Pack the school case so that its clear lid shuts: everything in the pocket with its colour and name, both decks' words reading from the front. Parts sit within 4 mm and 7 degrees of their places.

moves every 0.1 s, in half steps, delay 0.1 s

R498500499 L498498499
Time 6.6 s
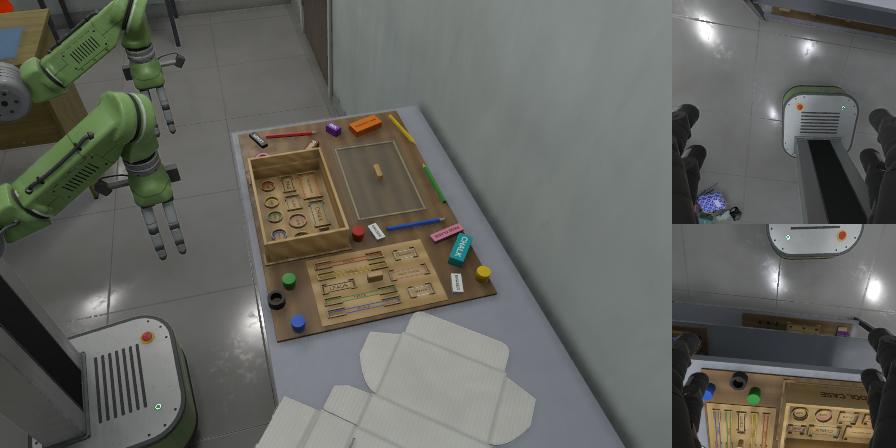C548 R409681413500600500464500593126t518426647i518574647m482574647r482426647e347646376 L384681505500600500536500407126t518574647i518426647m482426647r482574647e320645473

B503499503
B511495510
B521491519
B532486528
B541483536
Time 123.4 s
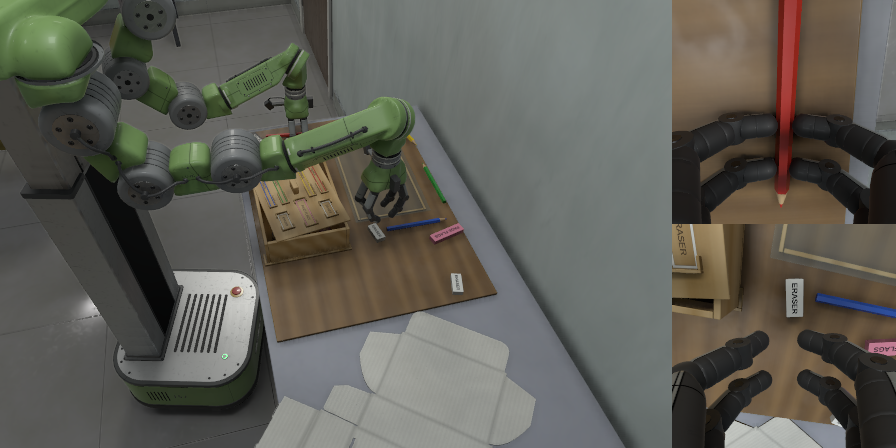C548 R518704444499600500590500543021t518481646i518519646m482519647r482482647e444658432 L465737552500600500487500599009t519513631i518488631m482487631r482512631e394690525

L500488500m500504498
L500476498500502500500i500503499r500496498
L506454497500510500500i500503498m500504498r500496498
L516434498500518500500i500504498m500505498r500495498
L535430491500528500500t500497498i500505497m500506497r500494497
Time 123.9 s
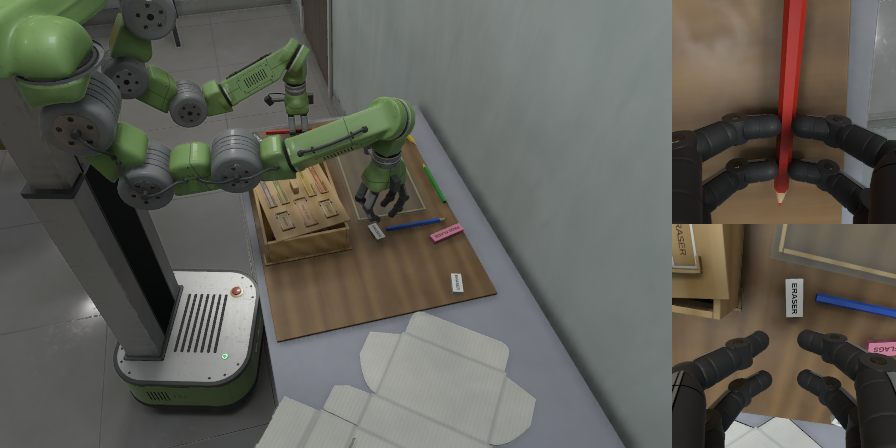C548 R518704444499600500590500543021t518481646i518519646m482519647r482482647e444658432 L465732552500600500491500600006t519512630i518490630m482488630r482511630e395688525

L550434481500536500500i500506497r500493496
L552444456500542500500
L545458431500548500500
L530470413500554500500
L518476401498558498500
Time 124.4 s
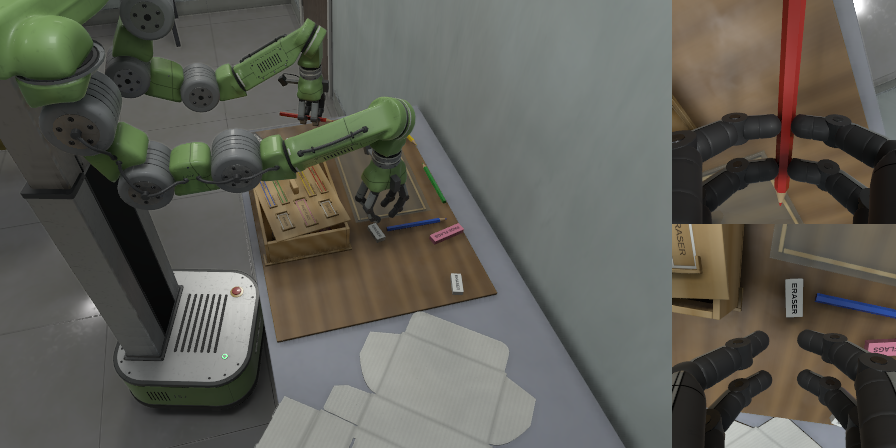C548 R518704444499600500590501543021t518481646i518519646m482519647r482482647e444658432 L477716543500600501525500597006t519512630i518490630m482489630r482511630e406677526

L510484396498560498500
L504490395500560500500
L500494395500558500500
L498498395498554500500
L498498395498550500500
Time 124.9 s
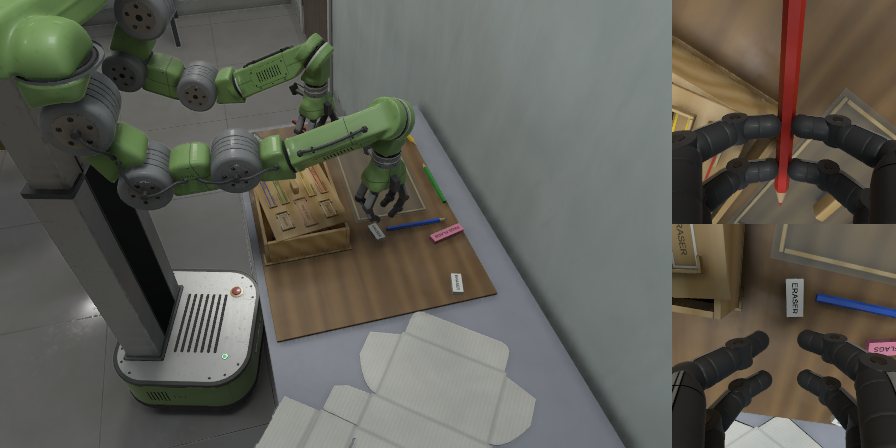C548 R518704444499600500590500543021t518481646i518519646m482519647r482482647e444658432 L480712516500600501572499569006t519512630i518490630m482489630r482511630e407673521

L498498395498544500500
L497498406498534498500
L495498422498524498500
L497500446498512500500
L497500466
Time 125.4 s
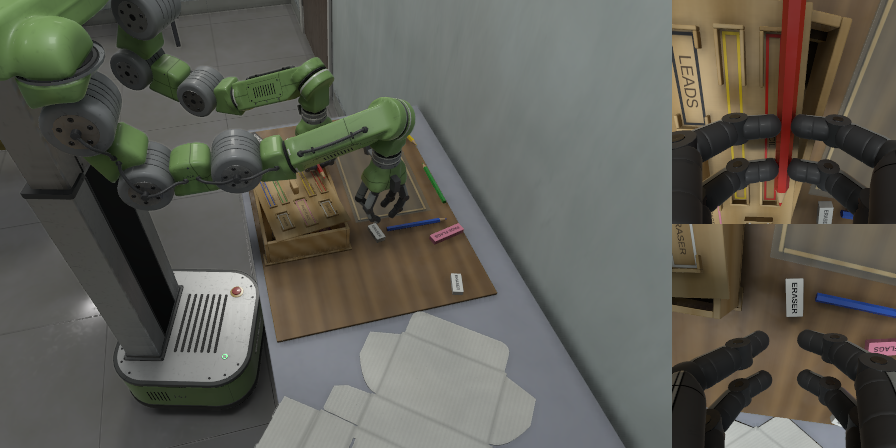C548 R518704443499600500590500543021t518481646i518519646m482519647r482482647e444658432 L480712490500600501592499538006t519512630i518490630m482489630r482511630e410672514

L498498484
hold
hold
hold
hold
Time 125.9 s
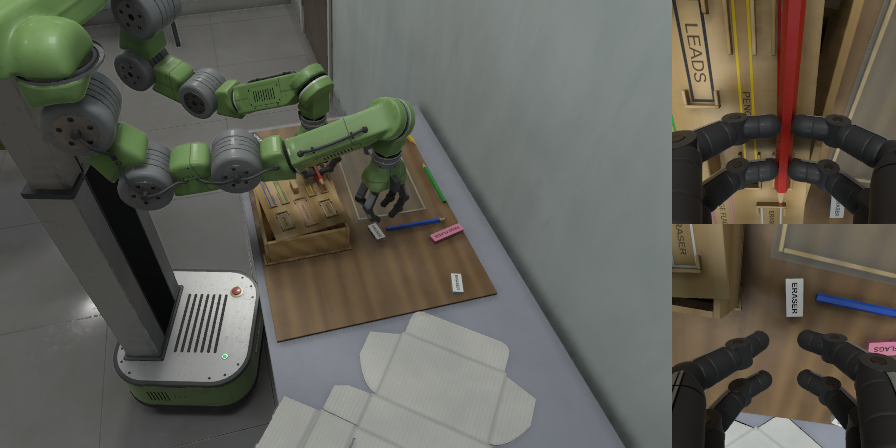C548 R518704443499600500590500543021t518481646i518519646m482519647r482482647e444658432 L480712485500600500593500537006t519512630i518490630m482489630r482511630e412672513

hold
L498500502
hold
hold
Li500505497
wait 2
L498506500498496500500
L496512501498494500500m500506496
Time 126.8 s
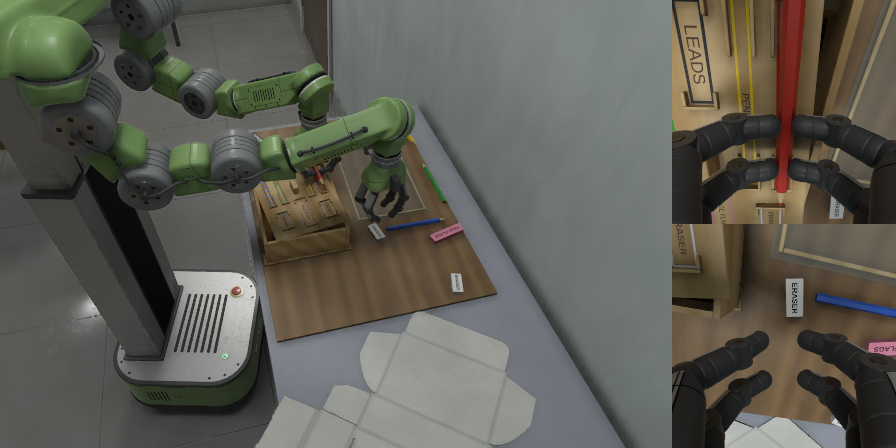C548 R518704443499600500590500543021t518481646i518519646m482519647r482482647e444658432 L480713485500600500593500537006t519512630i518490630m482489630r482511630e412673513

L496516501
L496516499500498500500
L498512498
L498508500
L498504500
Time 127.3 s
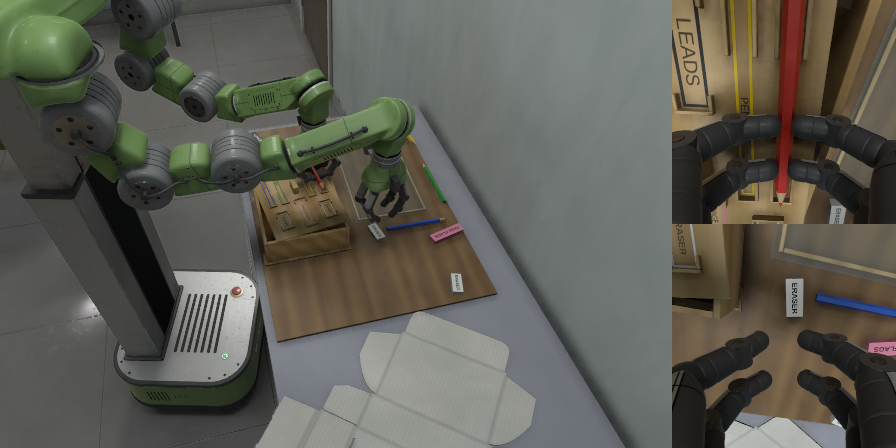C548 R518704443499600500590500543021t518481646i518519646m482519647r482482647e444658432 L480716485500600499592501540006t519512630i518490630m482489629r482511630e411675513

hold
hold
Rt500497500i500503500m500503500r500497500 Lt500498499i500504498m500505497r500494497
Rt500494500i500506500m500506500r500493500 Lt500499499i500501499m500502499r500498499
Ri500506500m500506500r500494500 Lt500501500i500499500m500499500r500501500
Lt500502500
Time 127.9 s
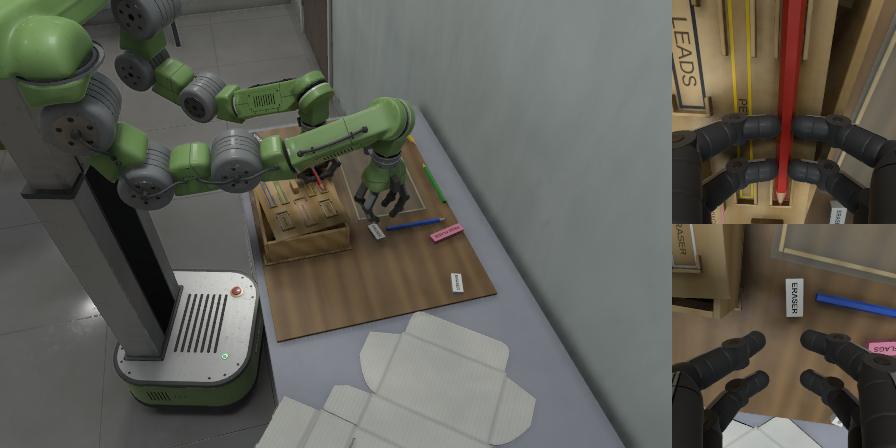C548 R518704443499600500590500543029t518477646i518522647m482522647r482478647e444658432 L480717485500600499592501540006t519512630i518490630m482488629r482511630e411676513

Lt500502500i500498500m500498500r500502500
Lt500503500i500497500m500497500r500503500
Lt500504500i500495500m500496500r500505500
Li500495500m500496500r500505500
Lt500502501i500496501m500497501
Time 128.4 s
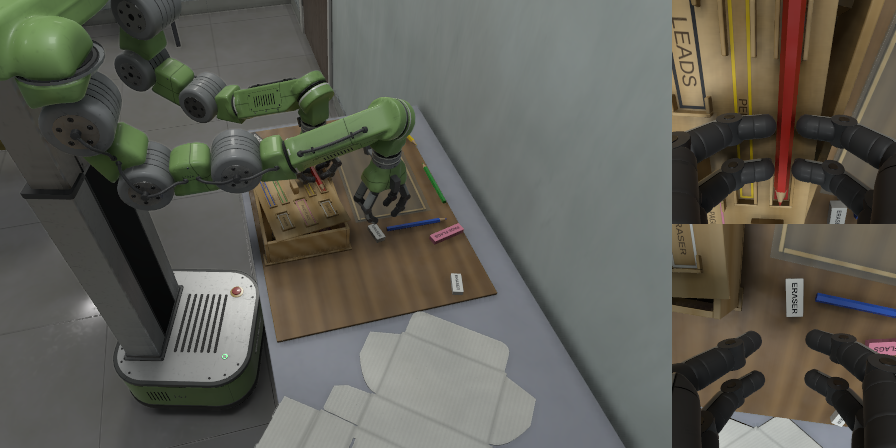C548 R518704443499600500590500543033t518476646i518525647m482525647r482475647e444658432 L480717485500600499592501540015t519516630i518486630m482485630r482515630e411676513

Li500497501r500502501
R498498502 L498498500
R497498508 L498488500
R497500519 L501476504m500499500
R498506529 L504460514
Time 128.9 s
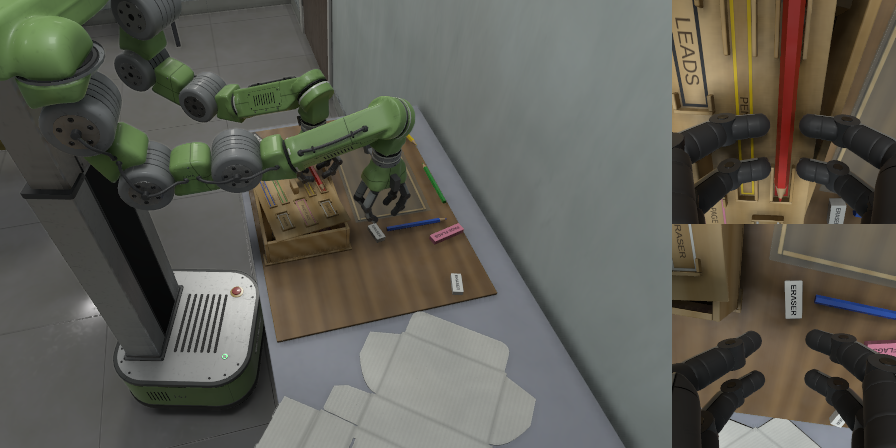C548 R518704445499600500590500543033t518476646i518525647m482525647r482475647e444658433 L480715485500600499592501540019t519518631i518482631m482483630r482518631e411675513

R499516536 L510450529
R498538531 L518454556
R497560523 L525466581
R498568512e499522504 L523480596502500500500e515494522
R499560504 L519490596
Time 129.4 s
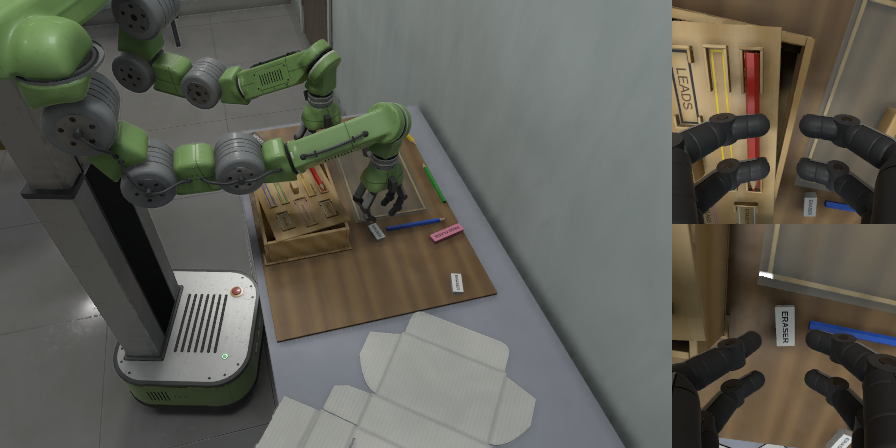C548 R518715452499600500590501543033t518475646i518525647m482525647r482475647e444662436 L485705500500600499592501540019t519518631i518482631m482482630r482518631e413667516

R496542501 L512496587
R496524501 L506498574
R498510500500498498500 L503498550
R498502498e502516500 L500498530e505496505
Re502512500 L500498514e503500504
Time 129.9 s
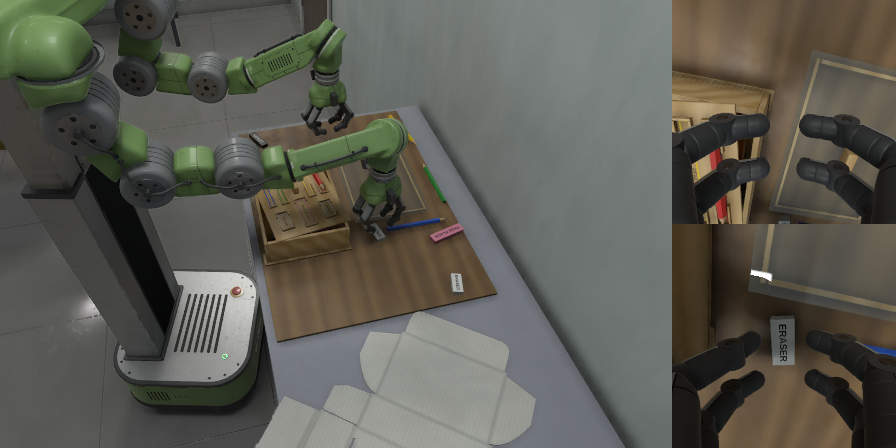C548 R518723453500600500590500544033t518475646i518525647m482525647r482475647e443666436 L488704519500600499592501540019t519518631i518482631m482482630r482518631e415667521

L499500504
hold
hold
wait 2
L498498498
L497498496
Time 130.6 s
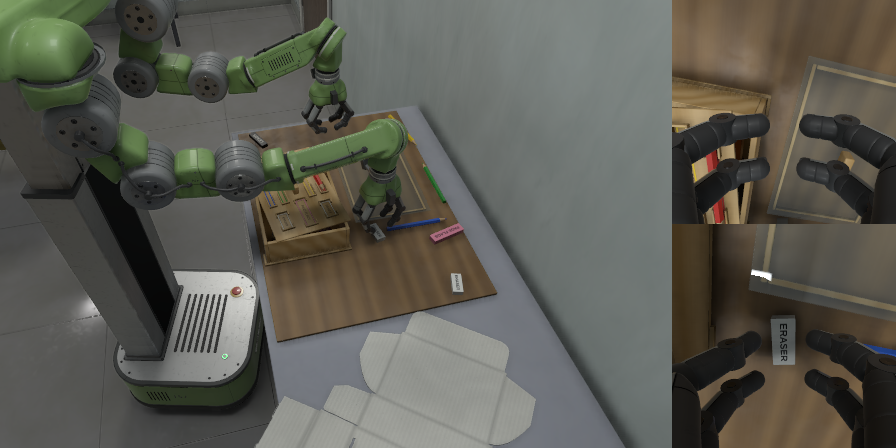C548 R518723452500600500590500544033t518475646i518525647m482525647r482475647e443668436 L488704520500600500592500540019t519518631i518482631m482482630r482518631e415667522

hold
hold
hold
R496512501
R496526501500502500500
R496534499
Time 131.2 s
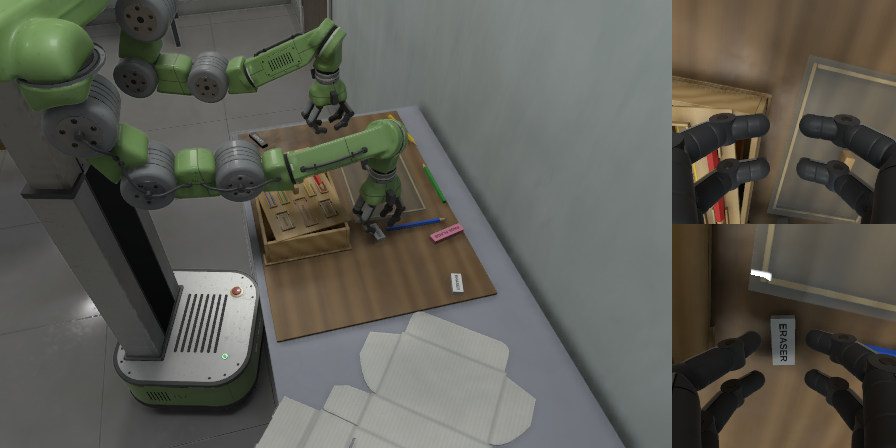C548 R518724452500600500590500544033t518475646i518525647m482525647r482475647e443668436 L488704520500600500592500540019t519518631i518482631m482482630r482518631e415667522

R498532498
R498526498
R500516500
R498506500
hold
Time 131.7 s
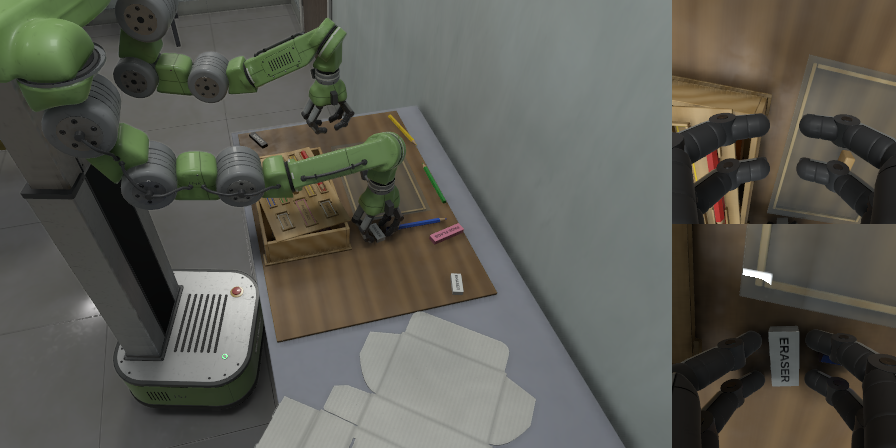C548 R518732452499600500590501543033t518475646i518525647m482525647r482475647e443671436 L488704520500600500592500540019t519518631i518482631m482482630r482518631e415667522

hold
hold
R498500498t500504500i500495500m500494500r500506500
hold
Rt500504500i500495500
Rt500504500i500495500m500494500r500506500
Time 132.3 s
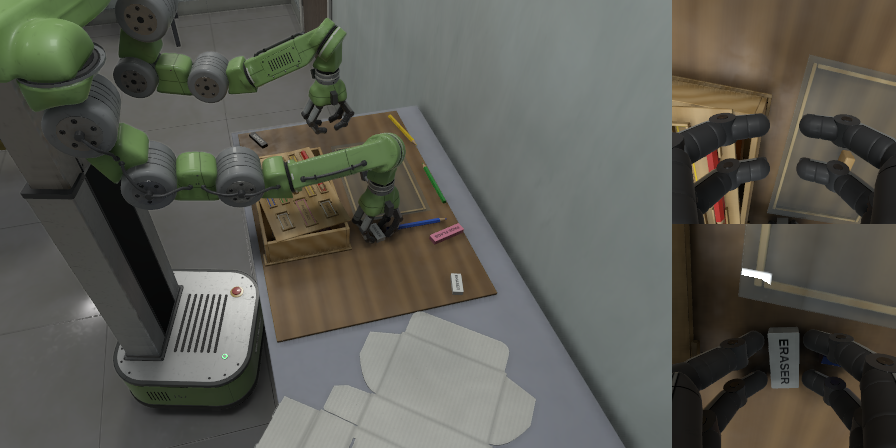C548 R518732452500600500590500543027t518478646i518522647m482521647r482479647e443672436 L488704520500600500592500540019t519518631i518482631m482482630r482518631e415667522

Rt500504500i500495500m500494500r500506500
Rt500504500i500495500m500499499r500501499
Rt500501500i500497499m500495498r500505498
Rt500505498i500491497m500489496r500511496
Rt500509496i500486494m500484494r500516494
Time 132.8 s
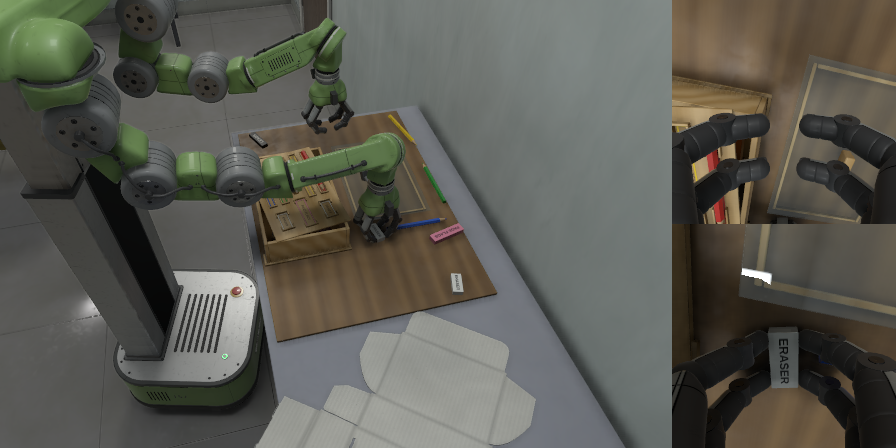C548 R518732452500600500590500543020t518482647i518518647m482518647r482482647e443672436 L488704520500600500592500540019t519518631i518482631m482482630r482518631e415667522

Ri500486494m500484494r500516494
R498492500
R498480500t500508497
R496460501
R492436499500502500500
